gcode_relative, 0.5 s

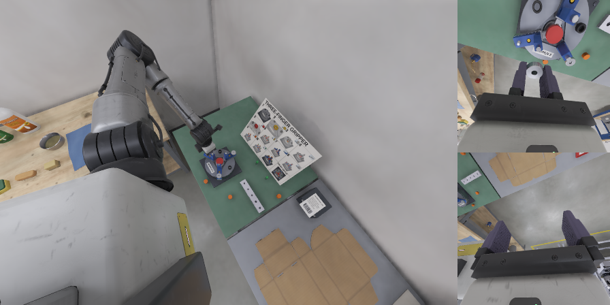R 318 -408 697, 0 0 -100, 0 -100 0, 94. L 190 400 215, 0 0 -100, 33 -94 0, 26. Base. Head 70 66. Camera 180 56 919, 14 38 -91, 94 -34 0

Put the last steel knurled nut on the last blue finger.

T2 G91 G1 X-13.7 Y29.4 Z-55.1 A-0.1 B-0.1 C45.0 S13.6
